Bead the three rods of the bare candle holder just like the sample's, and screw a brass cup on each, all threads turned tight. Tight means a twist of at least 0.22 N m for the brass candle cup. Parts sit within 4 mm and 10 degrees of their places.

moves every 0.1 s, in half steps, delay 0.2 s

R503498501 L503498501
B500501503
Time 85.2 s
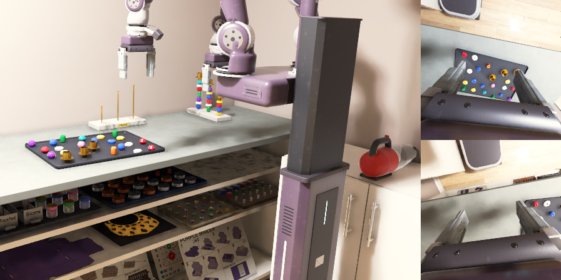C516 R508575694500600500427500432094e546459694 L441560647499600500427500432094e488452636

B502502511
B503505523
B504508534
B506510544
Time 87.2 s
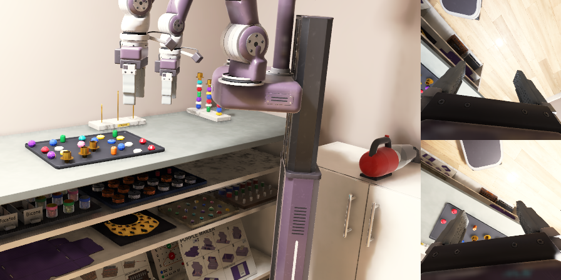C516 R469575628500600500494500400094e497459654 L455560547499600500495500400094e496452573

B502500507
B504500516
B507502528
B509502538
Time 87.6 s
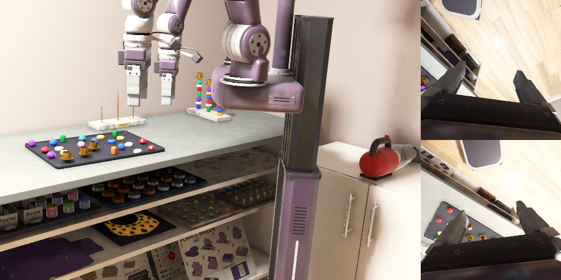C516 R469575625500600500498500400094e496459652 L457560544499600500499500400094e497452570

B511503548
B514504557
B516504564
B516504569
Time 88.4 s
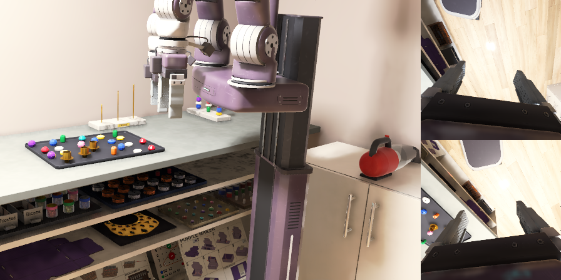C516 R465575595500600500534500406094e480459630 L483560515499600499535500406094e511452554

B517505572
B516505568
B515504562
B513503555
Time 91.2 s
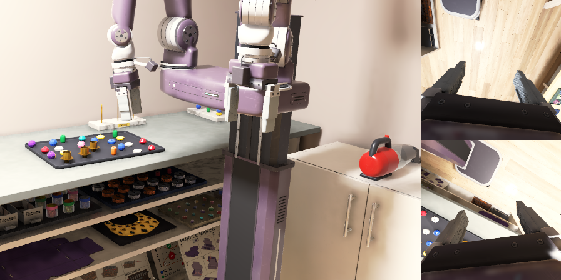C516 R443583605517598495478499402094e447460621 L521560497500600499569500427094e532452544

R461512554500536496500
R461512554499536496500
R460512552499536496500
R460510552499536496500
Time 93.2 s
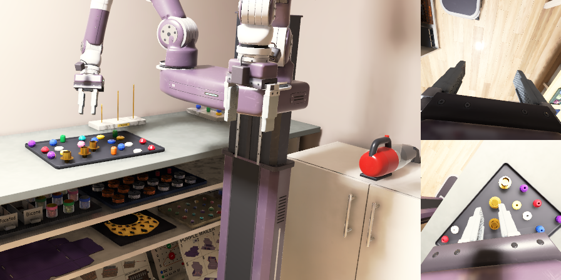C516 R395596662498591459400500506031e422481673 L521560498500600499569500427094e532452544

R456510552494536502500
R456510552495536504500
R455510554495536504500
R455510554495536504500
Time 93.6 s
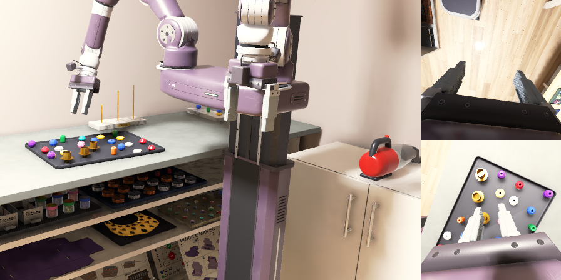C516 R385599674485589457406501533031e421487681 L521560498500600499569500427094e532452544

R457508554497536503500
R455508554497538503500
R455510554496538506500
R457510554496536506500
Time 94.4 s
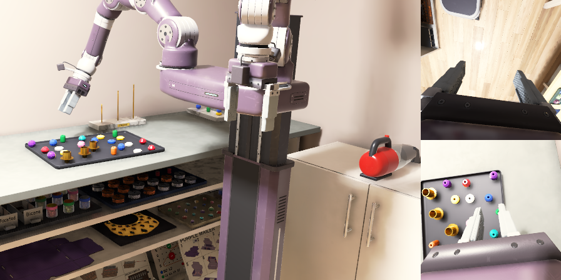C516 R366603698460584465435501576031e420499692 L521560498500600499569500427094e532452544

R497498503501504502500
hold
hold
hold
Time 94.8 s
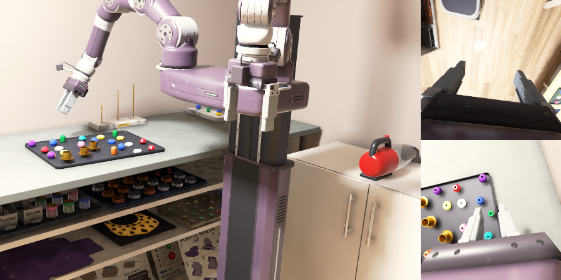C516 R364604700457584467440500580031e420500693 L521560498500600499569500427094e532452544

hold
R503496497
hold
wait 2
R500514496
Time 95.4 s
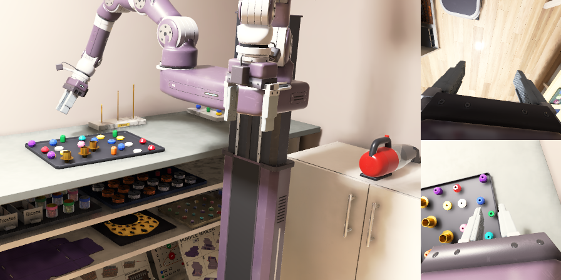C516 R364603700457584467440500580031e420500692 L521560498500600499569499427094e532452544

R502532493
R501548491
R500558489
R501552491
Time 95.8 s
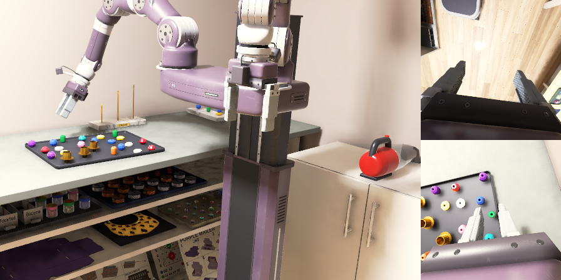C516 R364610699457584467439500580031e419505693 L521560498500600499569500427094e532452544

R502538493
R502518495
hold
hold
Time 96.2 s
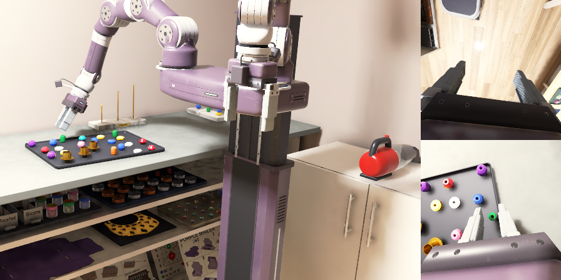C516 R363619697457584467439500580031e417513693 L521560498500600499569499427094e532452544

hold
R502514499
R500532500
R500538500
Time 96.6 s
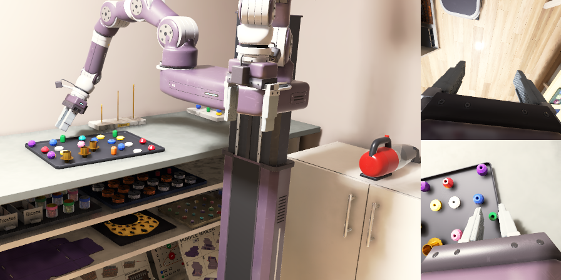C516 R363621697457584467440500580031e417514693 L521560498500600499569500427094e532452544

R502532499
R503518501
hold
hold
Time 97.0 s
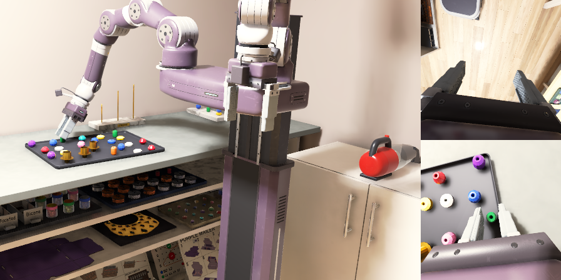C516 R363628697457584467439500580031e417521693 L521560498500600499569499427094e532452544

R504496499501500502480
hold
R502498499500500500500
hold
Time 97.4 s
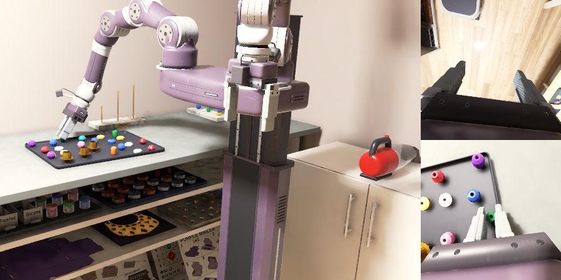C516 R363628697456584467439500580019e417521693 L521560498500600499569499427094e532452544

R502494499
R502476499500502500500
R503454501500506500500
R508442514500516500500
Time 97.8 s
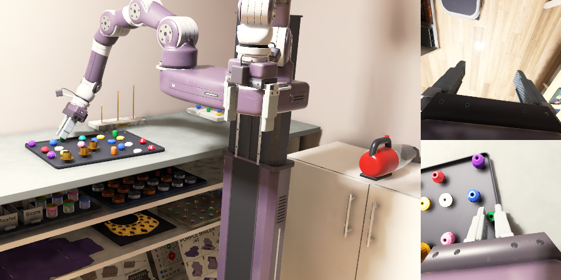C516 R363626697456584467440500580019e417518693 L521560498500600499569499427094e532452544

R516442530500526500500
R525452546500532500500
R532464558500534500500
R535470566499534498500
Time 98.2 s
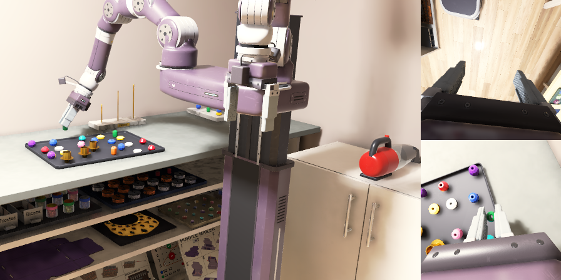C516 R366614704451584476456499590019e421507694 L521560498500600499569499427094e532452544

R536470570499534498500
R538470569500534500500
R539470571502536499500
R541470570502536499500
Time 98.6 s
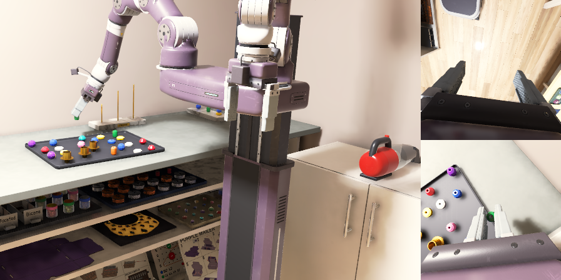C516 R374608719446584489481500598019e429500698 L521560498500600499569499427094e532452544

R539468571502534499500
R539468571500534500500
R539470571500534500500
R539470571502534499500
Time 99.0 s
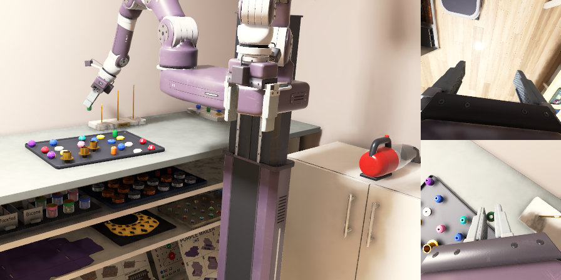C516 R383601735445584504508500600019e436495702 L521560498500600499569500427094e532452544

R541470570501536497500
R540470568501536497500
R540470568502534499500
R541468570500534500500
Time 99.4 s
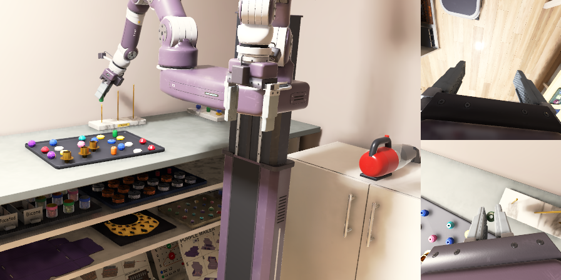C516 R392595751449584519534500594019e442491704 L521560498500600499569500427094e532452544

R541468570500536500500
R541470570502534499500
R539470566502532499500
R531476552502528499500
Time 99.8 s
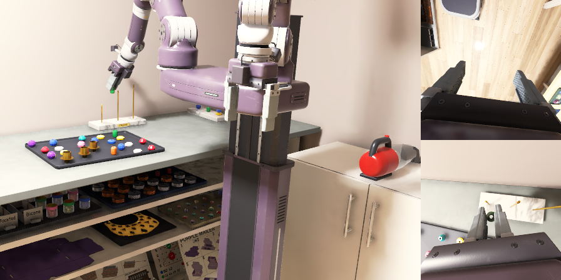C516 R401588767455584531558500582019e446488708 L521560498500600499569500427094e532452544

R524480538502520499500
R512488519502510499500
hold
hold
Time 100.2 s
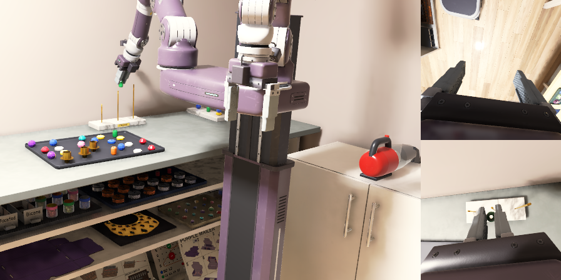C516 R406584776461584538570500572019e448487709 L521559498500600499569500427094e532452544

hold
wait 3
R499498498
hold
hold
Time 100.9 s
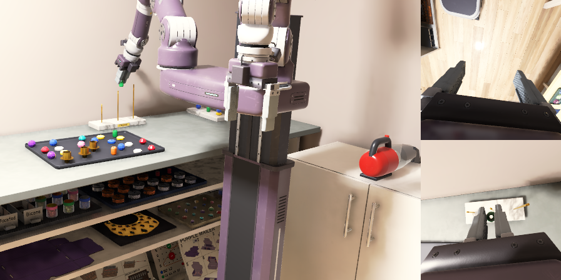C516 R406584776461584538570500572019e447487709 L521560498500600499569499427094e532452544

hold
R490506508
R479514517
R482518514
R488518509
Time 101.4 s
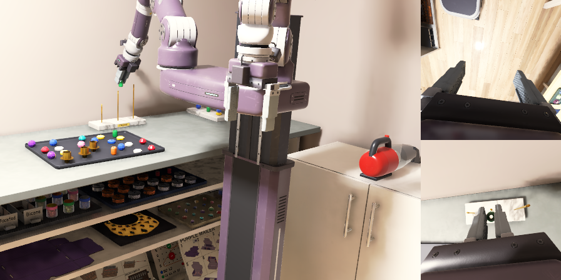C516 R404586777461584538570500572019e446490711 L521560498500600499569500427094e532452544

R495516504
R501520497
R503536497
R502564499
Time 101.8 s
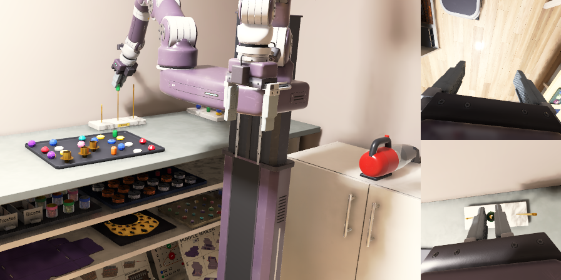C516 R402590779461584538570500572019e445494712 L521559498500600499569500427094e532452544

R499576503
R500586500
R501588497
R501582497
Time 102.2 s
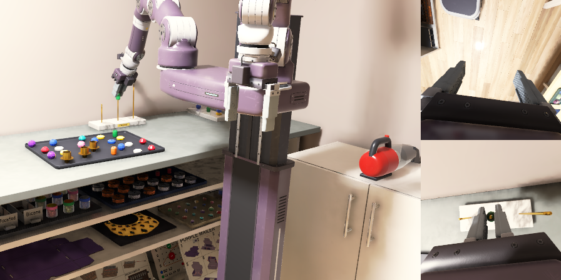C516 R402604779461584538569500572019e443507715 L521559498500600499569500427094e532452544

R500564500
R502542499
R502518499
hold
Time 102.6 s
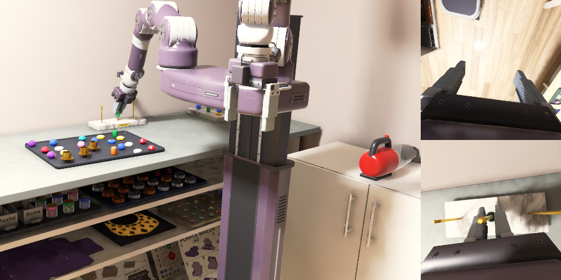C516 R402621779461584538569500572019e443521716 L521559498500600499569500427094e532452544

hold
hold
R501498497500500500523
hold
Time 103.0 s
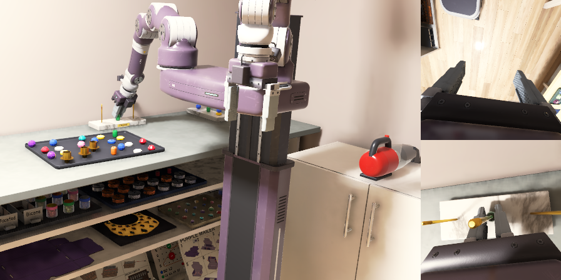C516 R402622779461584538570500572019e443522716 L521560498500600499569500427094e532452544

R500498500
hold
R503496497
R514482486
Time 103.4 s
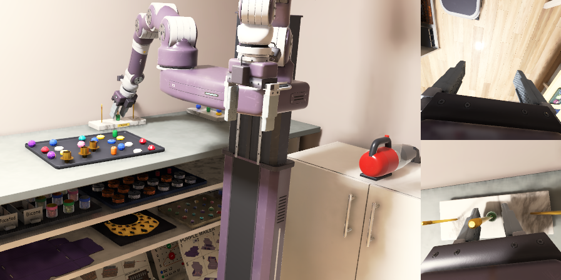C516 R402623779461584538570500572042e443522716 L521559498500600499569499427094e532452544

R527466470
R539452450500498500500
R545452433500494500500
R540470416498492501500
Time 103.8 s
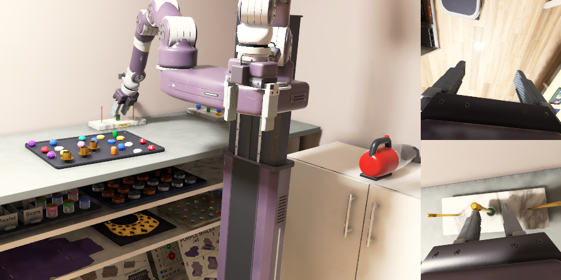C516 R406618775461584538570500572042e447514711 L521559498500600499569499427094e532452544

R529494405497492499500
R523508401497492499500e517486444
R520514398498492501500
R521514395498492501500
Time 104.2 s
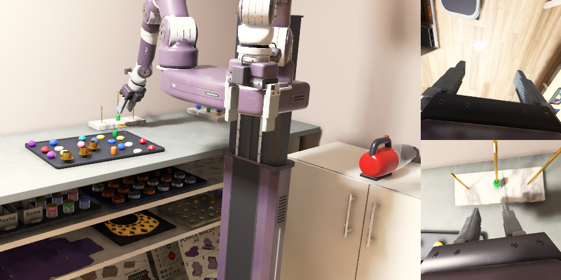C516 R414613757459584536566499575042e453507698 L521560498500600499569499427094e532452544

R522512397497492499500e515492445
R520512398499492498500e507486458 Le500498494
R519514396500492500500e502484471 Le499502498
R520514398498492501500e498486484 Le501504502
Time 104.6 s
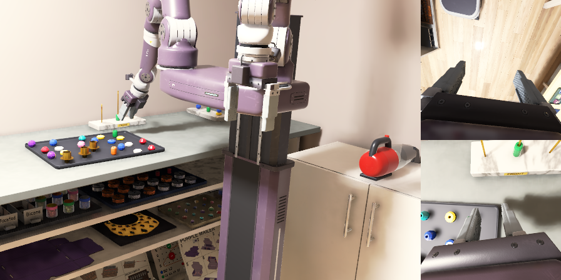C516 R418616735457584534562500579042e456505685 L521559498500600499569499427094e532451543

R521514399498492501500e492488490 Le501504502
R521514399498492501500e488494496 Le501504502
R520512404498494501500e482500498 Le501504502
R517508422500494500500e481504501 Le501504502
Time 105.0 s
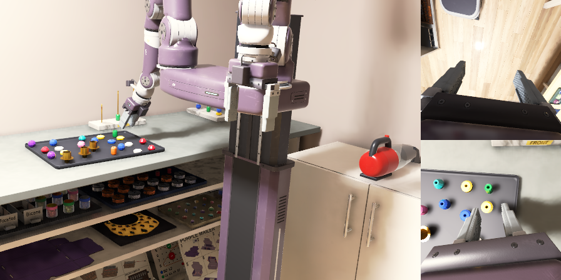C516 R423619713456584532557500582042e455503682 L521560498500600499569500427094e532452544

R512508444e485508500
R505504470e492506501
Re498502501
hold
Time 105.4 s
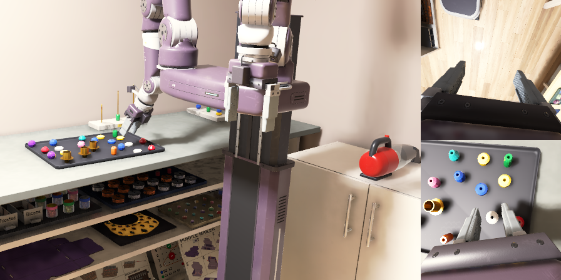C516 R426621698455584530555499584042e452504682 L521560498500600499569500427094e532452544

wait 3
R500500500
hold
R500500500
hold
hold
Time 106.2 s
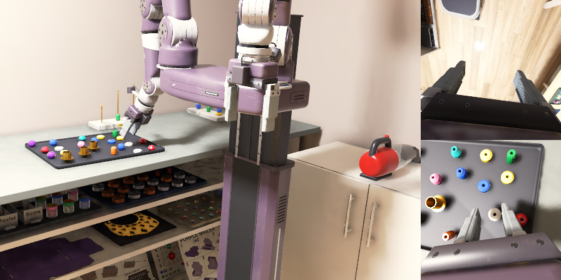C516 R426621697455584530555500584042e452504682 L521560498500600499569500427094e532452544

R500516506e495518519
R498532512e489536532 Le501502504
R499538509e488540530
R499534503e490538523 Le499496496
R500520500
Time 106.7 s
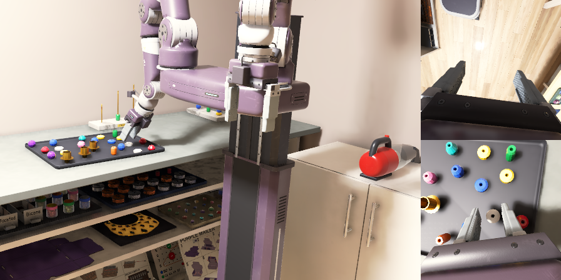C516 R426627699455584530554500584042e450510687 L521560498500600499569500427094e532453545

R502504499500500500500
R503500497
R501498497500500500480
hold
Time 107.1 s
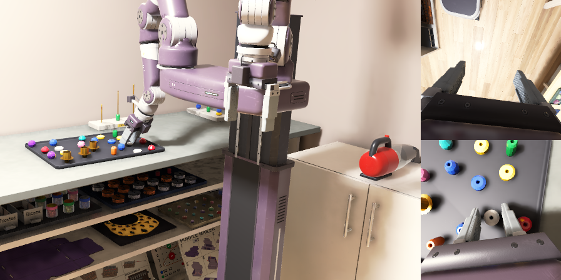C516 R426630699454584530554500584042e449513689 L521560498500600499569500427094e532452544

hold
hold
R500494500
R500474500
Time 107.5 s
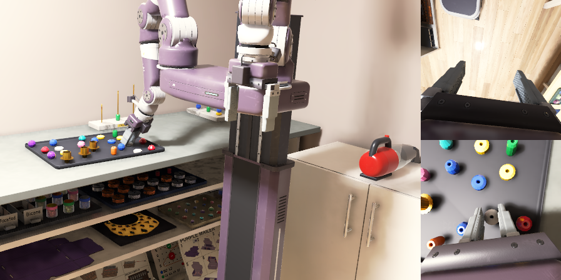C516 R426630699454584530554500584030e449513688 L521560498500600499569500427094e532452544

R500452504500500500490
R494438528500502500500
R486434557500506500500
R480446579500508500500
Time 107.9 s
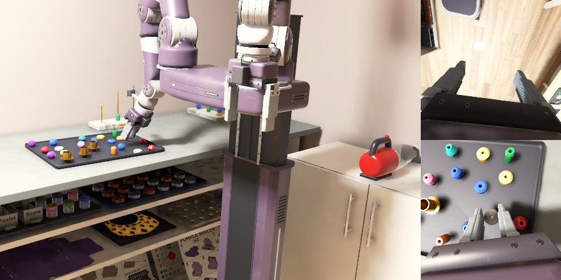C516 R425621702455584530555500583029e450503688 L521560498500600499569499427094e532452544

R476458591500506500500
R474460596500506500500
R474460598500508500500
R477462595500508500500
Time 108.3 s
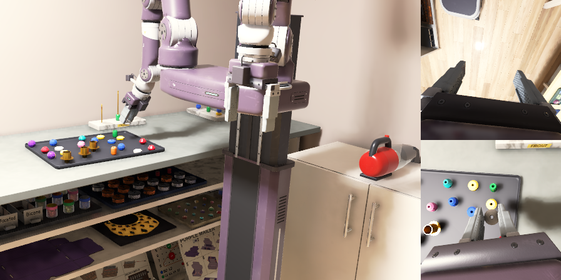C516 R420610721456584532559500581029e452494691 L521560498500600499569500427094e532452544

R477460595502506499500
R477460595502506499500
R477460595502508499500
R475460596503508501500
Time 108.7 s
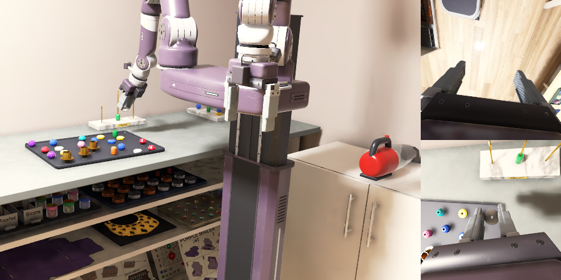C516 R415602742458584534563500578029e451490697 L521560498500600499569500427094e532452544

R475460596503506501500
R477460595501506502500
R478460591501508502500
R480466575
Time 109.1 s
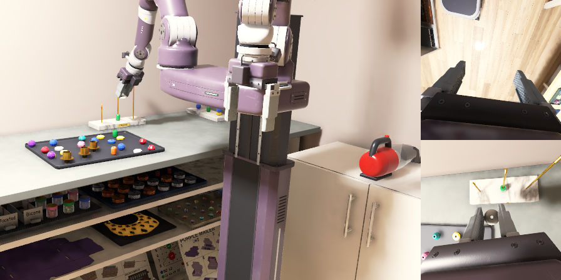C516 R409593763460584536567500574029e448487707 L521560498500600499569500427094e532452544

R485474555503504501500
R492484529
hold
hold
